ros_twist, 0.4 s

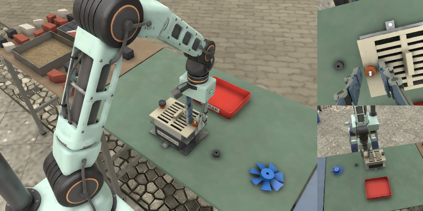R 466 -23 118, -1 0 -100, -5 100 1, 36. Base. Camera -88 -404 812, 52 52 -68, 67 -74 -6

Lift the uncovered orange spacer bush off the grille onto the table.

twist: {linear: {x: 0.000, y: 0.000, z: 0.001}, angular: {x: 0.00, y: 0.00, z: 0.00}}
gripper: {position: 0.011}
cmd_vel: {linear: {x: 0.000, y: 0.000}, angular: {z: 0.000}}
